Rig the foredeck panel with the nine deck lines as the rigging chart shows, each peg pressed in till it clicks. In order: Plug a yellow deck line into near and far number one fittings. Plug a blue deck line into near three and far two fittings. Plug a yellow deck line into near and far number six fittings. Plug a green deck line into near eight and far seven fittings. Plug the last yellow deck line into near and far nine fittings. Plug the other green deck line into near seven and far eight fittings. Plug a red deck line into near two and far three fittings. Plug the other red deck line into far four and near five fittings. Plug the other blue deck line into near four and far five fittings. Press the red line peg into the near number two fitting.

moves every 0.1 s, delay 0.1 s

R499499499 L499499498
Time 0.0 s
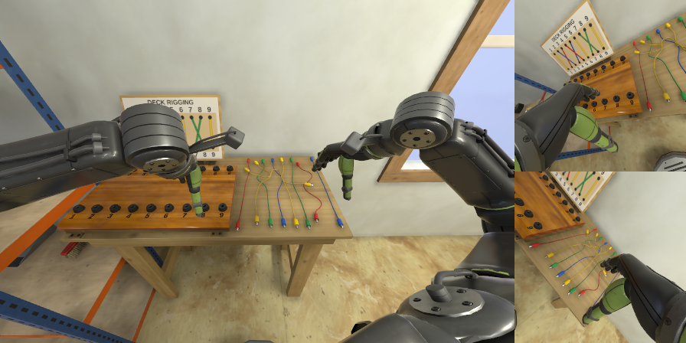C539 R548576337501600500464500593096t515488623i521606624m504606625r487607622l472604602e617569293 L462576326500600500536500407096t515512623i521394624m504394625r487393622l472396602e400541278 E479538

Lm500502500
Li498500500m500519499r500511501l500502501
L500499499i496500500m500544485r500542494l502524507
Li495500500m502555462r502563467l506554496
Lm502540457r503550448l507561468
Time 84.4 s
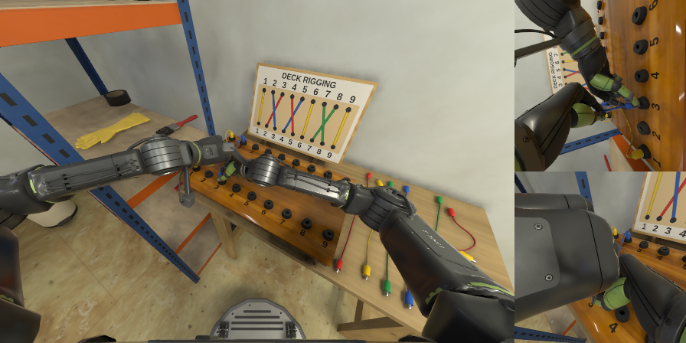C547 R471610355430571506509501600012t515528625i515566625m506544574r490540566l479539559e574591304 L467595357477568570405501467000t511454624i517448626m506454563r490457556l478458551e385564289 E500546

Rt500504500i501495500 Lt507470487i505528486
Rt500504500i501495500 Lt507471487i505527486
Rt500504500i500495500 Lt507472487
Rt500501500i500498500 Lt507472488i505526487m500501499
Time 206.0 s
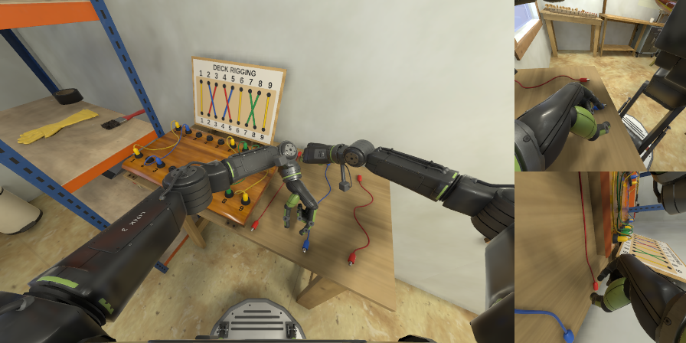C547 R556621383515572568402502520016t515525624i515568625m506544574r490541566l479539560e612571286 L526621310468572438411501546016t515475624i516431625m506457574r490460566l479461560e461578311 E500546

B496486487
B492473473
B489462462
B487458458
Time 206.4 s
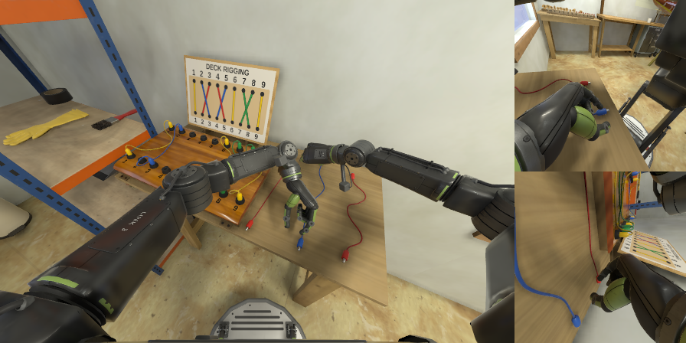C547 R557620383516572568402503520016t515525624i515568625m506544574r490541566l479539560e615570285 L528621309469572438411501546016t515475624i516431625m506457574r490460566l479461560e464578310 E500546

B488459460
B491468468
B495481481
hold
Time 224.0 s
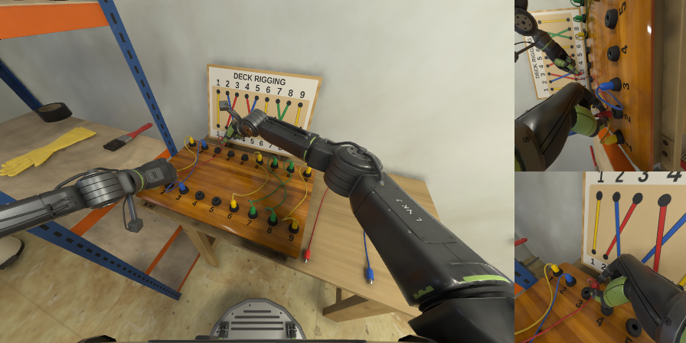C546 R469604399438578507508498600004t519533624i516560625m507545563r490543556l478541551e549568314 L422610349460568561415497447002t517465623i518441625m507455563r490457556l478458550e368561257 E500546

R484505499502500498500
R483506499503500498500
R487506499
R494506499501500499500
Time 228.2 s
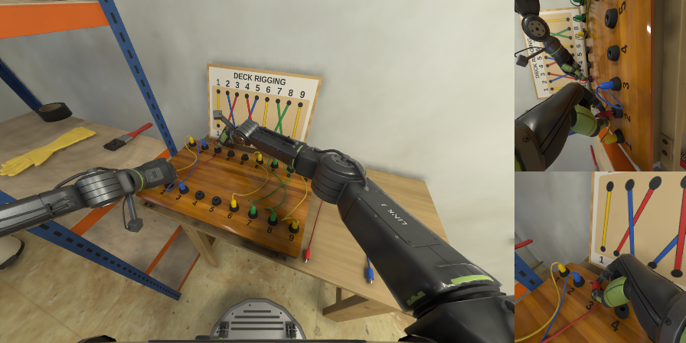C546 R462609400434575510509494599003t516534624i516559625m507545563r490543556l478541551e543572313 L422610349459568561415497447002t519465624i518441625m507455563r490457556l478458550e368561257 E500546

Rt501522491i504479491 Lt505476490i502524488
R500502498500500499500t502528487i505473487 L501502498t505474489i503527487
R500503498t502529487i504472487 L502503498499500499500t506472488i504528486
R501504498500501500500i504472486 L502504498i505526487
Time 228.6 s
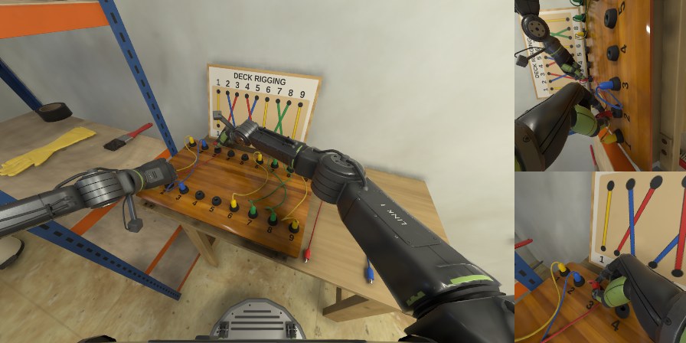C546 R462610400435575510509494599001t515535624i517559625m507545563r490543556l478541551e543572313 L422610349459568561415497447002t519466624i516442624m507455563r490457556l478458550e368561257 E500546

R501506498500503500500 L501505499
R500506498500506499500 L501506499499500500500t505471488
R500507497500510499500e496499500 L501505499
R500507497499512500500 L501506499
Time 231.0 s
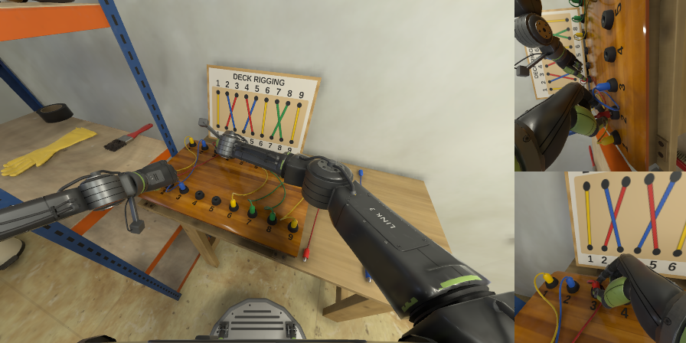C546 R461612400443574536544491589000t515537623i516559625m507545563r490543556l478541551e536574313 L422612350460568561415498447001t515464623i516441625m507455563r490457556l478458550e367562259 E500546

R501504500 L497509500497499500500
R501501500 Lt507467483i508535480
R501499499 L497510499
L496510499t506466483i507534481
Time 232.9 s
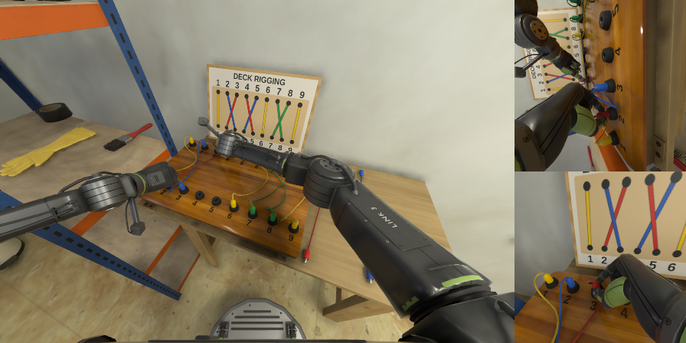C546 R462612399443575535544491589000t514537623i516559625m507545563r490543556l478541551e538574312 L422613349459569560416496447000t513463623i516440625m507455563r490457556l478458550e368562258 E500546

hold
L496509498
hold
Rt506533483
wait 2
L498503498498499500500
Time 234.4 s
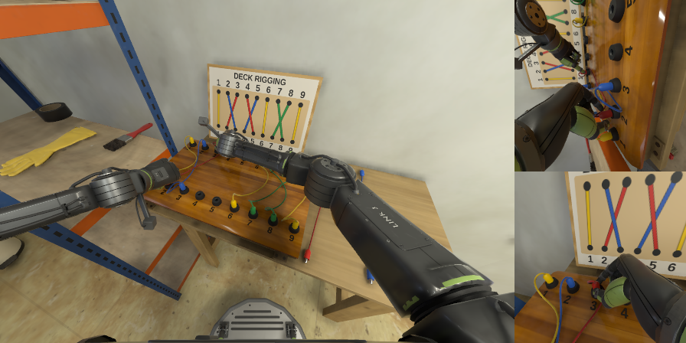C546 R462612398444575535544491589001t515536623i516559625m507545562r490543556l478541551e539574312 L422612349450570552426496433012t515473624i515434625m507457573r490460565l478461557e370563262 E500546

Rt505520492i504477490 L502497500l500500502
Rt504517494i504481492 Lt500499500i500501500m500500501
Rt504521492i504477490m500499501
Rt503513496i502485495 Lt500502500i500498500l501500501
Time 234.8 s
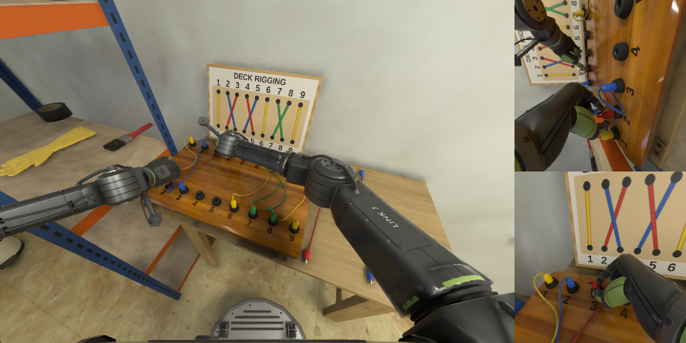C547 R462612398444575535544491589002t515535623i517559625m507546562r489543555l478542550e539574312 L422611350448569549428495430013t515473624i515434625m506457574r490460566l478461559e371563265 E500546

Rt500505499i499494498m500501500
Rt499499500i498501500m500501499
Rt500497500i499503500
Rt500495500i499504500
Rt500492500i498507499m500501503r500498504l500500503
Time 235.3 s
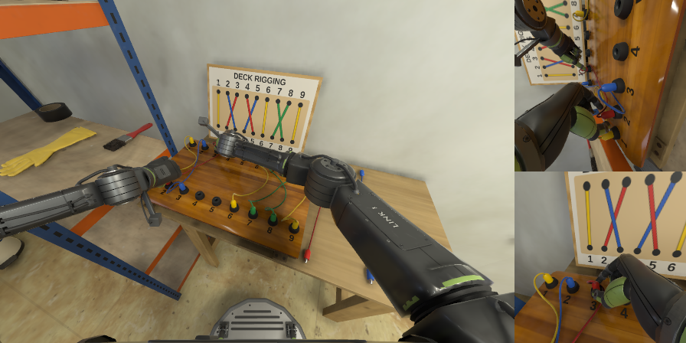C547 R462612398444575535544491589005t515533624i516562626m507546561r489543555l478542550e539574312 L422611350448569549428495430015t515475624i515432625m507457574r490460567l479461560e371563265 E500546

Rm500499505r501496505l500498503
Ri499503500m500497507r500499505l501498504 L501498499
Rm500499505r500500503l501498506
Rm500499507r500500502
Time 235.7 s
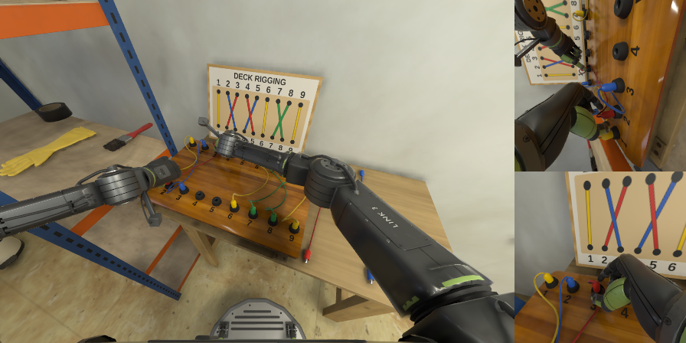C547 R462612398444575535544491589015t515526624i515568625m507545566r490540560l478541553e539574312 L423611350448569549428495430016t515475624i515432625m507457574r490460567l479461560e371563265 E500546

R502496499r500500502l500500503 L501498499
R503492498t500500501r500500502l500500501 L502494498
R505486496500499499500m499500502r500500502l501500501e506492503 L504490496499501500500
R508478495501498498500r500500502e512486505 L506484494498501500500
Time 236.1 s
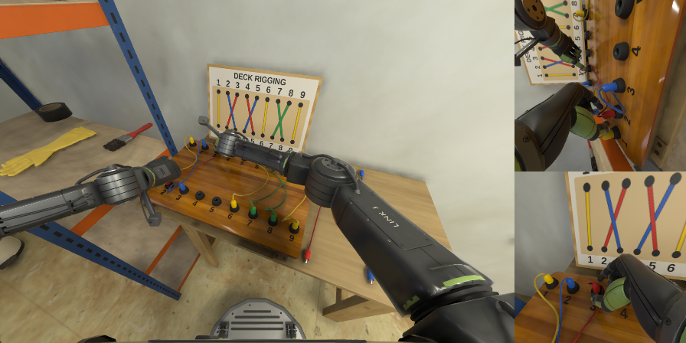C547 R462611398444575535544491589015t515525624i515568625m507543573r490541563l478540558e539573312 L423610349448569549428495430016t515475624i515432625m507457574r490460567l479461560e371563265 E500546

R510471494501498498500r500500502e515483506 L508479493497501500500e501490500
R512468493501498497500r500500502l500499501 L509477492497502500500
R511468493501498497500 L509477493497502499500
R509476494501498498500r500499501 L506483494
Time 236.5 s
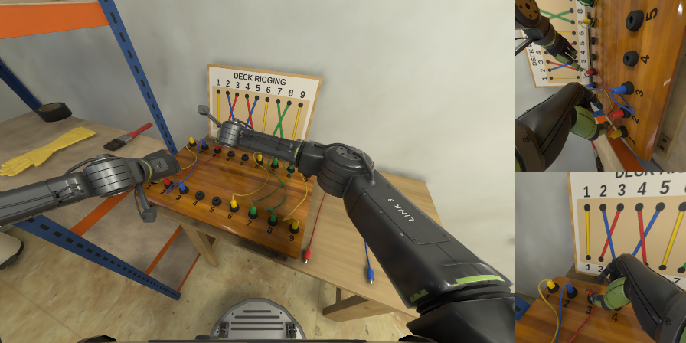C547 R466600396445576534541489590015t515526625i515568625m506543574r490541565l479540559e546567314 L425602347449571548427493432016t515475624i515432625m507457574r490460567l479461560e370560265 E500546

R506484496500498499500 L504488496499501500500
R503491498500499499500
hold
L501499499
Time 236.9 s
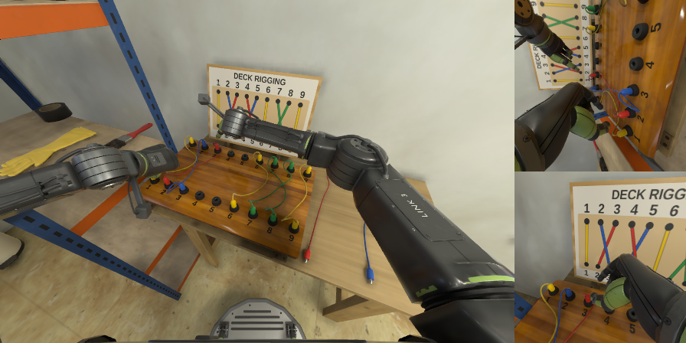C547 R468593394447578534539487591015t515526625i515568625m506543574r490540566l478539560e550563315 L427597345450573547426492434016t515475624i515432625m507457574r490460567l479461560e370558266 E500546

hold
B500499500
B496491499
B489478498
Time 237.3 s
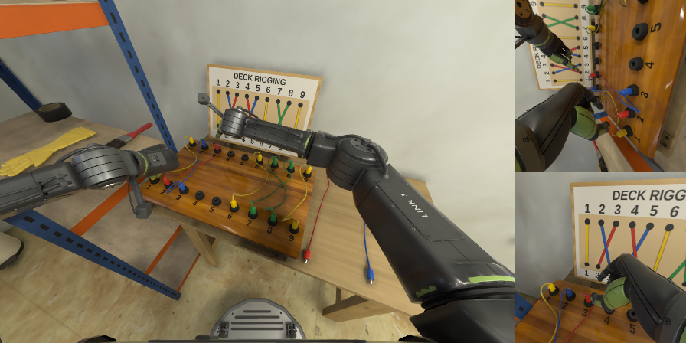C547 R468593394447578534539487591015t515526625i515568625m506543574r490540566l478539560e550563315 L427598345450573547426492434016t515475624i515432625m507457574r490460567l479461560e371558265 E500546

B484465498
B482461498
B484466498
B490480498
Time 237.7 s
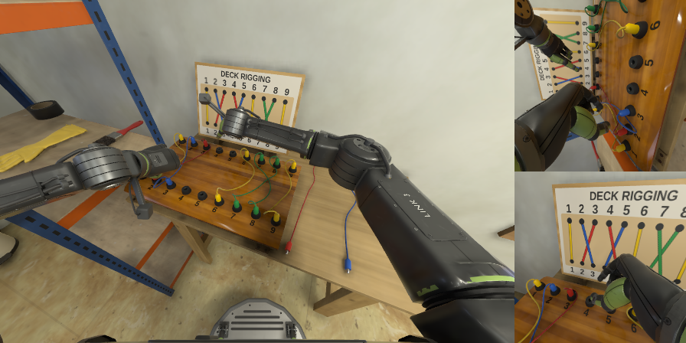C546 R469592394446577534539487591015t515526625i515568625m506543574r490540566l478539560e548563316 L428597345450572548426492434016t515475624i515432625m507457574r490460567l479461560e368558267 E500546

hold
hold
L493502502499500499500
hold
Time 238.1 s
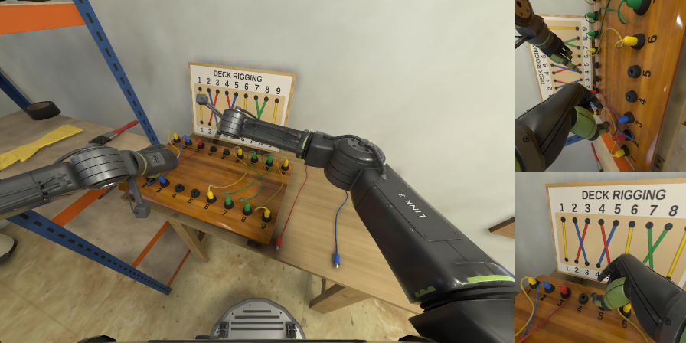C547 R467593394447578533539487591015t515526625i515568625m506543574r490540566l478539560e549563315 L426598346450573547426492433016t515475624i515432625m507457574r490460567l479461560e371558265 E500546

hold
hold
hold
hold
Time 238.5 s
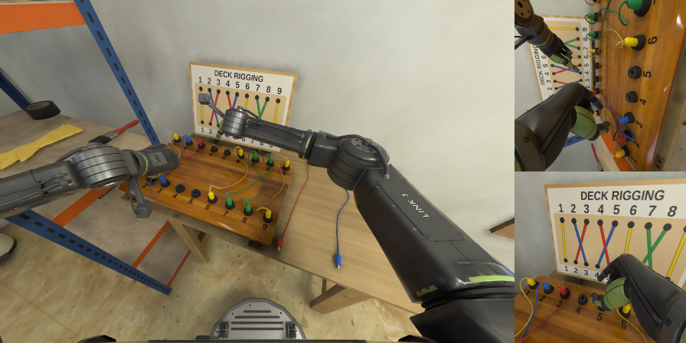C546 R469593394446577534539487591015t515526625i515568625m506543574r490540566l478539560e549563315 L427597345450573547426492434016t515475624i515432625m507457574r490460567l479461560e370558266 E500546

hold
hold
R506498498500498499500 L506498497499501500500
R510498497500496498500 L512497496497502500500
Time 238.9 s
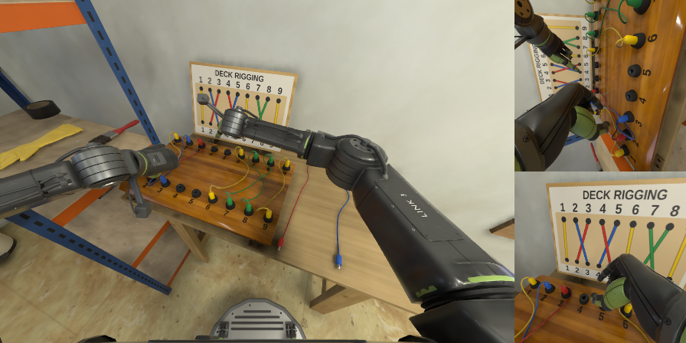C547 R468593394447578533538487591015t515526625i515568625m506543574r490540566l478539560e550563315 L427598345450573547426492434016t515475624i515432625m507457574r490460567l479461560e371558266 E500546

R515498497499493496500 L518497494495503500500
R519499497498490494500 L522497493493504499500
R523498496498487492500 L527497491492505498500
R526498495497486491500 L531497489490506498500
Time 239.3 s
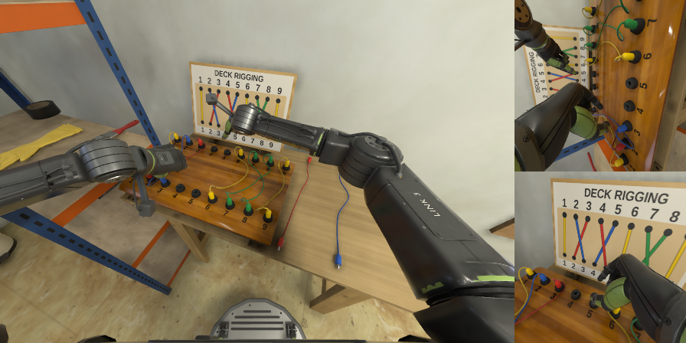C547 R475593393449582525526487596015t515526625i515568625m506543574r490540566l478539560e556562315 L435597343453578543422487439016t515475624i515432625m507457574r490460567l479461560e372557270 E500546

R528498494497485491500 L533497488489506499500
R528499494497484491500 L533496489489506499500
R527499495497484490500 L533497490490506498500
R527498495498485490500e517490497 L533497489490506498500e517493523
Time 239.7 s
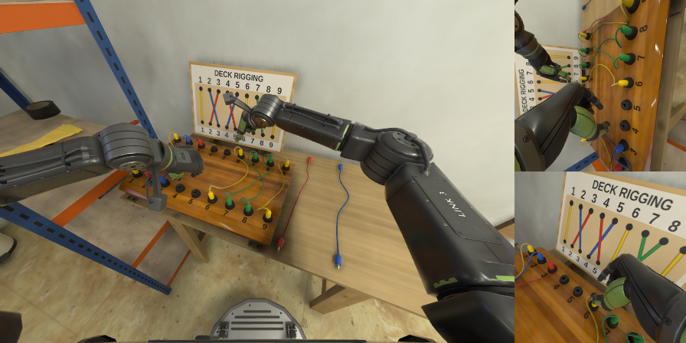C547 R486593390457590510502490599015t515526625i515568625m506543574r490540566l478539560e567559314 L449596338459585534417480449016t515475624i515432625m507457574r490460567l479461560e378556281 E500546

R527499494498485490500 L532497489489506498500
R527499494497484490500 L532497489489507498500
R527499494497484491500 L533497489490507498500
R527499494498485491500 L533497489490506499500
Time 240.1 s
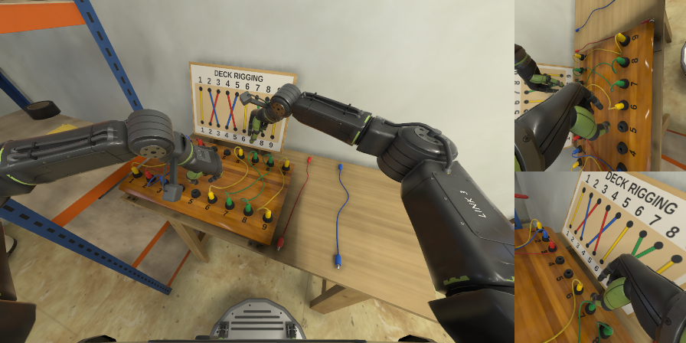C547 R498593387469595498478495597015t515526625i515568625m506543574r490540566l478539560e573556313 L463596333464590524411475461016t515475624i515432625m507457574r490460567l479461560e386554291 E500546

R527500494498485490500 L533498490489506499500
R527500495499485490500 L532498490489507498500
R527502496502487490500 L530498490488507498500
R527505497506488490500 L528498490487507498500
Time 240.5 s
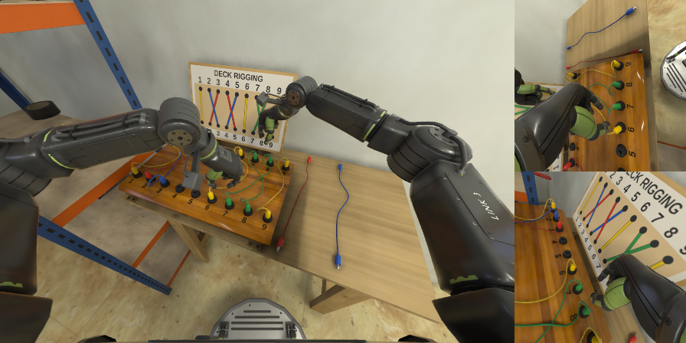C547 R510594385484598491457501590015t515526625i515568625m506543574r490540566l478539560e577555311 L476595328468594512408471474016t515475624i515432625m507457574r490460567l479461560e396553300 E500546

R528507499509489490500 L527498490486508497500e524501515
R529508500511491490500 L526498491486509497500
R528508500512491491500e522501491 L526499491486509497500
R528508500513491491500e522500491 L525499491485509497500
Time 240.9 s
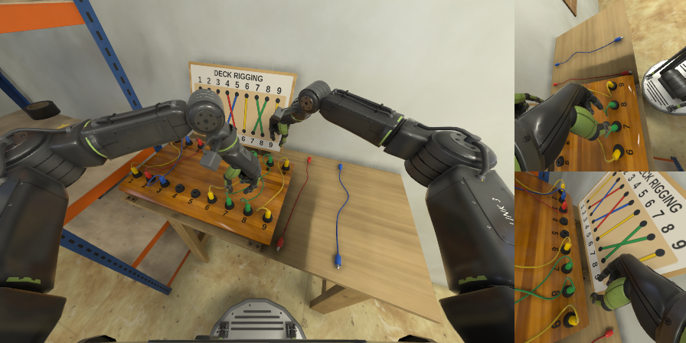C547 R522597385500600503444497583015t515526625i515568625m506543574r490540566l478539560e585556308 L488595324471596496405471492016t515475624i515432625m507457574r490460567l479461560e406553307 E500546

R528508500513491491500 L525499491485509498500
R528509500512491491500 L525500491485509498500
R528509501512491491500 L525500491485509497500
R528509501513491490500 L525500491486509497500
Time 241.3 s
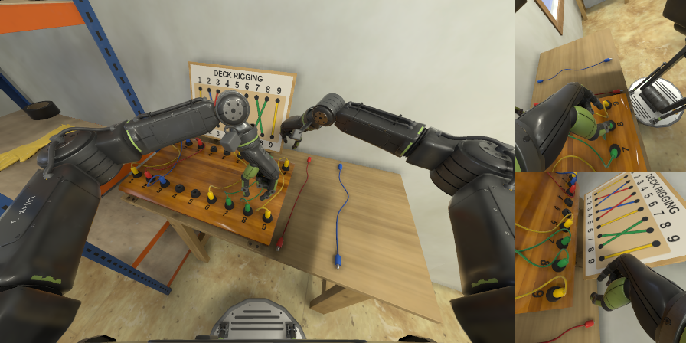C547 R535601386512597523432491573015t515526625i515568625m506543574r490540566l478539560e595557303 L499595320473593478404475512016t515475624i515432625m507457574r490460567l479461560e418557312 E500546

R528509500513491490500 L525499491486509498500
R528509500513491491500 L525499491485509498500
R528509500512491491500 L525500491485508498500
R526512501512491491500 L524503491486508497500
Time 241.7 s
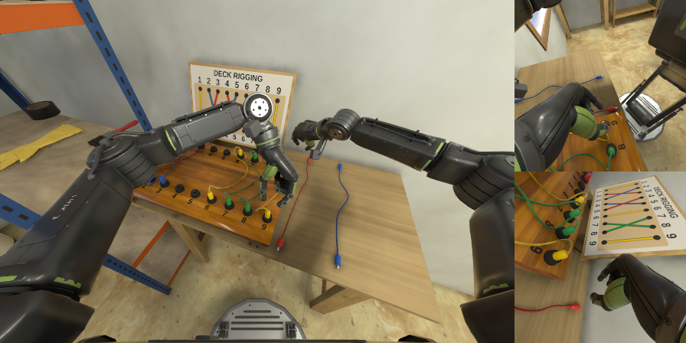C547 R548605388522588543422489562015t515526625i515568625m506543574r490540566l478539560e604560297 L510595316471587461406483530016t515475624i515432625m507457574r490460567l479461560e433562315 E500546

R523516503511491490500 L523508491486509497500e536512500
R518522505510490489500e505506495 L521515492486509498500e538512498
R512524507508491490500 L518521493487507498500e534510497
R507525508505493492500 L515523494489506498500e529507495
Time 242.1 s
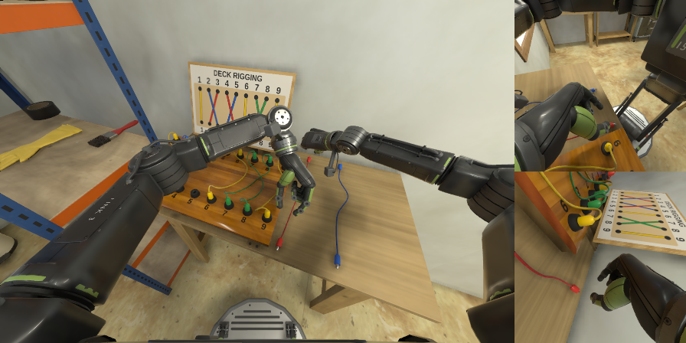C547 R558613391527576559413494548015t515526625i515568625m506543574r490540566l478539560e609563292 L520600312468578447411494544016t515475624i515432625m507457574r490460567l479461560e448567315 E500546

R502521506503495494500 L510520496493505499500e524504495
R500514504502496495500 L506514497496503499500e517503496
R499506501 L502507497
hold
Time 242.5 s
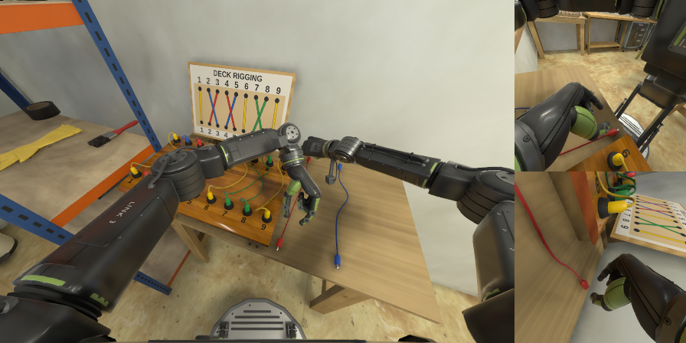C547 R559622394529571564409500542015t515526625i515568625m506543574r490540566l478539560e606566293 L524608310466573441413500550016t515475624i515432625m507457574r490460567l479461560e458570313 E500546

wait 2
R499499499
hold
R498499499 L498499499
R497499498 L497499499
L497499499
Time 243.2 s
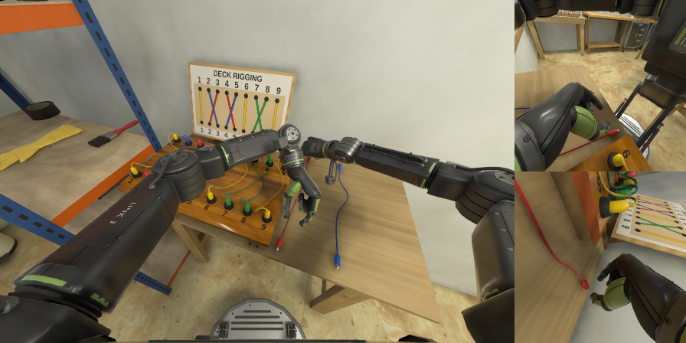C547 R559622394529571564409500542015t515526625i515568625m506543574r490540566l478539560e606566293 L524608310466573441413500550016t515475624i515432625m507457574r490460567l479461560e458570313 E500546

hold
hold
R500503498500499500500
R500509497500498500500
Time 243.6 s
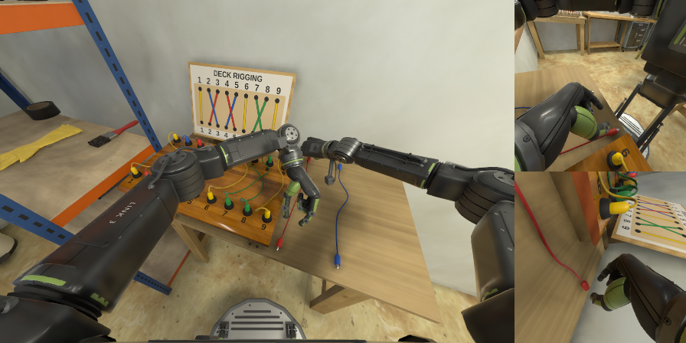C547 R559622394529571564409500542015t515526625i515568625m506543574r490540566l478539560e606567293 L524608310466573441413500550016t515475624i515432625m507457574r490460567l479461560e458570313 E500546

R500515496
R500516497500499500500
R499512498
R499507498
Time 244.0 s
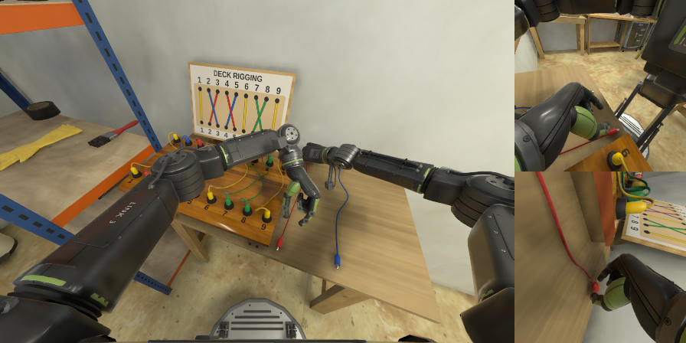C547 R560629393528571564408500540015t515526625i515568625m506543574r490540566l478539560e606569293 L524608310466573441413500550016t515475624i515432625m507457574r490460567l479461560e458570313 E500546

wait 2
Rt502500500
hold
Rt502506500i501495500
R499500499500499500500
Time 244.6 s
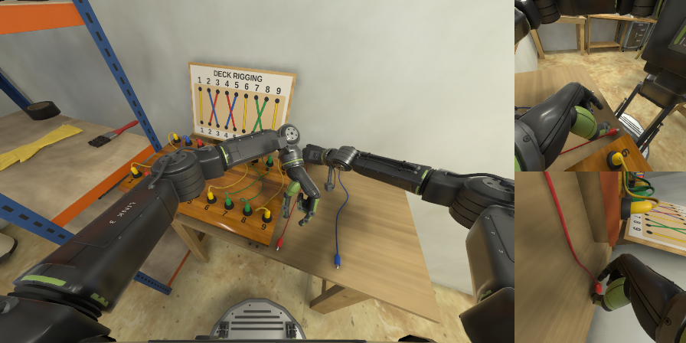C547 R560630393528571565408500540015t514526625i515568625m506543574r490540566l478539560e606570293 L524608310466573441413500550016t515475624i515432625m507457574r490460567l479461560e458570314 E500546

R499499499500498499500t501506500i500494500
Rt501506500i501494500
Rt501505500i501494500
Rt501506500i501493500
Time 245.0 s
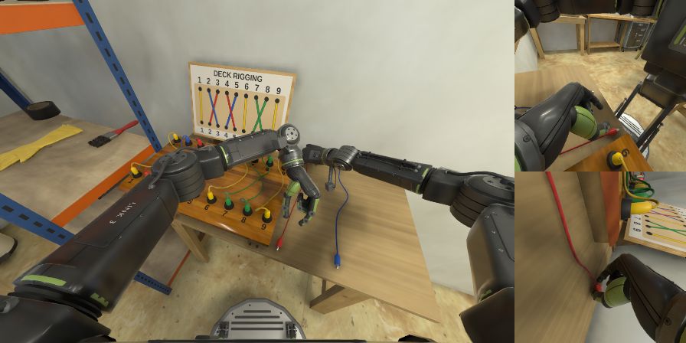C547 R560629393527571565408500538005t515533625i515563626m506543574r490540566l478539560e606569294 L524608310466573441413500550016t515475624i515432625m507457574r490460567l479461560e458570314 E500546

R500500498500500500500t500502499
R500500498t501509497i502489496m500500499r500500499l501500499
Rt502518493i503481492m500500497r500500497l501500497
Rt503526490i505475489
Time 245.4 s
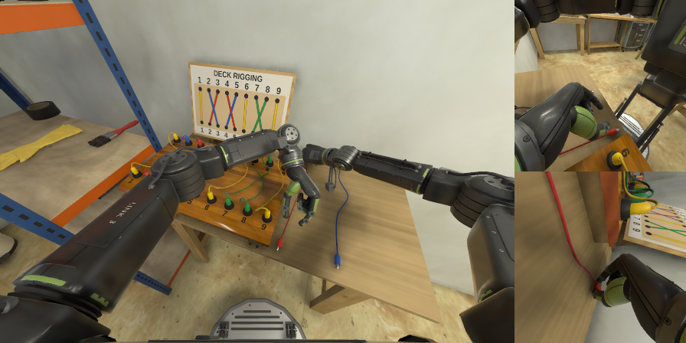C547 R560629393527571566407500538003t515534625i516561626m506544574r490540565l479539559e606569293 L524608310466573441413500550016t515475624i515432625m507457574r490460567l479461560e458570314 E500546

R499498498t503525490m500500497r500500497l501500497
R499492495m500500497r500500497l501501497
R500484491t503521492i504479492m500500497
R503472485501500499500t501514495i502486495m500500497r500500497l500500498
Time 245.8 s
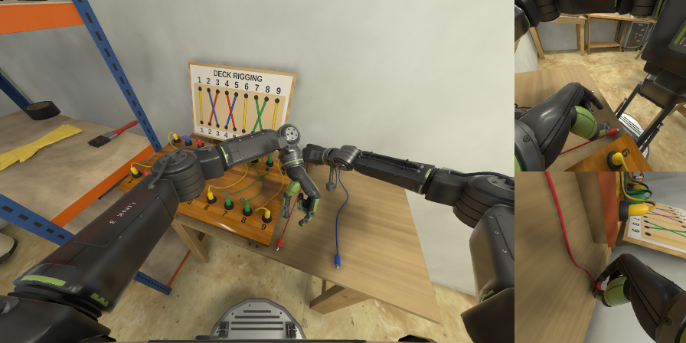C547 R560628392527571565407500538001t515535624i515560626m506544570r490540561l479539555e606569293 L524608310466573441413500550016t515475624i515432625m507457574r490460567l479461560e458570313 E500546

R506464478t501511496i502489496m500500497r500501497l500500498
R512462473502500498500m500500497l500500498
R519463471502500498500t501514495i502486495m500500497r500501498l500501498
R524466469502499498500t502517494i503484494m500500497r500501498
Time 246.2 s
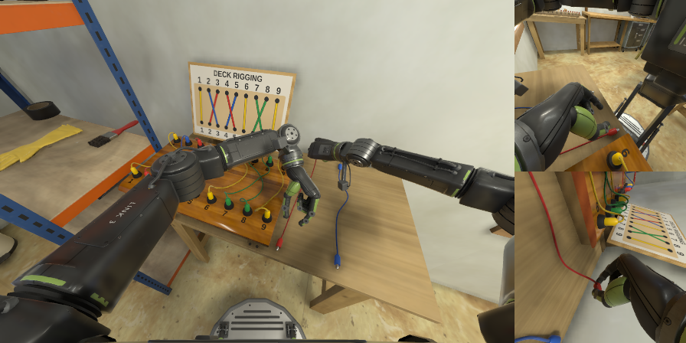C547 R564614382528569567407501538002t515535624i516560625m506544566r490540558l479540553e615564285 L524608310466573441413500550016t515475624i515432625m507457574r490460567l479461560e458570313 E500546

R527468468502499498500t502519493i503482493m500500497l500501499
R528470467501500497500t503521492i504479492m500501498r499501499l500501499
R528471467501500497500t503524491i504477491r499501499
R528475465501500498500t503525490i504476490l500501499
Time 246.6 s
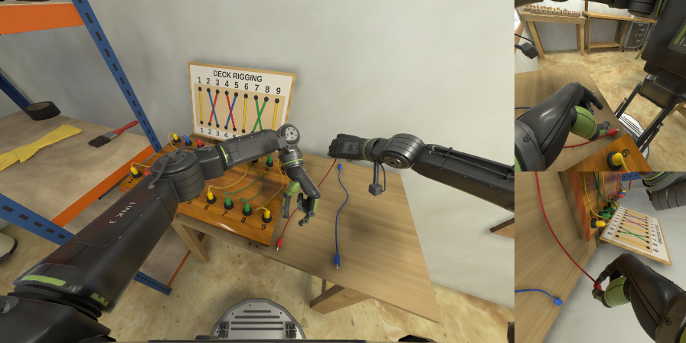C547 R575600368530566569407504537002t515535624i517560626m506545563r490542557l478541551e625557269 L524608310466573441413500550016t515475624i515432625m507457574r490460567l479461560e458570314 E500546

R528478462502500498500t503524490r500502499
R528482461
R528486463501500498500
R528490473
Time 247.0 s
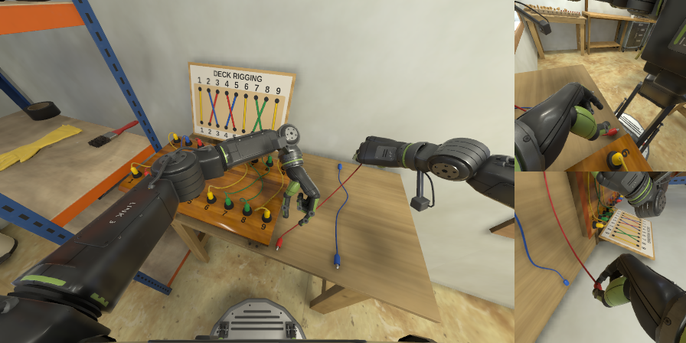C546 R587592352531564570407505537002t514536624i515560626m506545563r490543556l478542551e631556249 L524608311466573441413500550016t515475624i515432625m507457574r490460567l479461560e458570314 E500546

R526493486500500499500
R524496500t504520493i504479492
R520498511500500500500t503513496i502486495m500500499
R508499519500500501500t503511497i502489497
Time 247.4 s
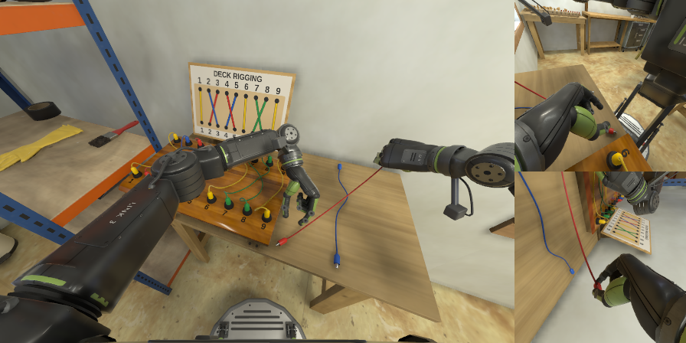C546 R599590348532563571407505537002t515536624i517560626m506545563r490543556l478542551e632556237 L524608311466573441413500550016t515475624i515432625m507457574r490460567l479461560e458570314 E500546

R494499525500500502500i501489496
R480498531500500503500
R469498534501500504500m500500501
R464498535501500504500e490495543 Le503500500
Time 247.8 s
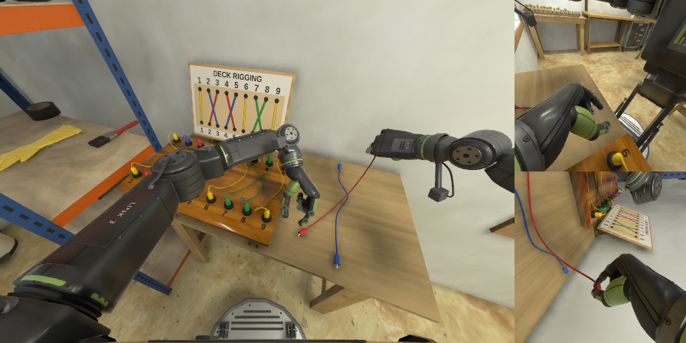C546 R595590360529564571407502537003t516535625i516560625m506545562r490543556l478542551e631556247 L524608311466573441413500550016t515475624i515432625m507457574r490460567l479461560e458570314 E500546

R465499534500500504500t502515495i502486496 L499500500
R467497532501501504500t501517494i502484495 L500501500
R467499530501500504500t502519493i503481493 L500502500
R468498530501500503500t502521492i504479492 L500502500
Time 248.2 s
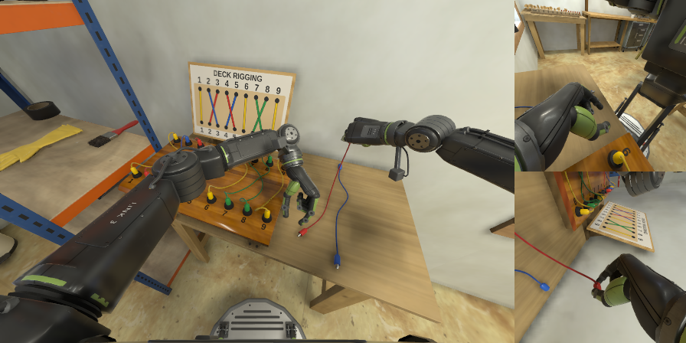C547 R581590375526565571407496537002t516535624i515560626m506545563r490543556l478542551e626554266 L524608311466573441413500550016t515475624i515432625m507457574r490460567l479461560e458570313 E500546

R469499528501500503500t502523490i504477490 L500503500
R471502518501500503500t502524490i503476489 L501508502501501500500
R473505506t503521492i501479491e490501515 L501514504
R479507492500500501500t504518494i501481493e497502505 L502521504501500499500
